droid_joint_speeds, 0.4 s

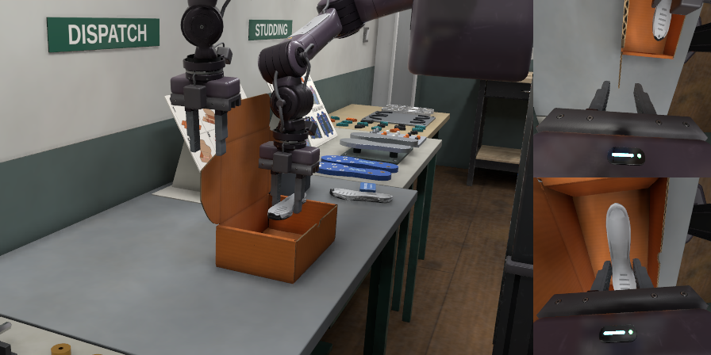R joints 73 13 -107 96 -71 -19 83, 361 -3 106, 0 0 -100, -100 1 0, 35. L joints 96 46 -105 109 -73 3 62, 449 167 247, 0 -11 -99, -100 0 0, 40. Torso joints 891. Base. Camera -47 1068 477, 38 -89 -27, -92 -40 4

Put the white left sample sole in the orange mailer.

[-0.38, -0.16, -0.15, -0.57, 0.37, -0.15, -0.43, 0.71, -0.01, 0.00, 0.00, 0.00, 0.01, 0.00, -0.01, 0.63, 0.003, 0.000, 0.000, 0.000]
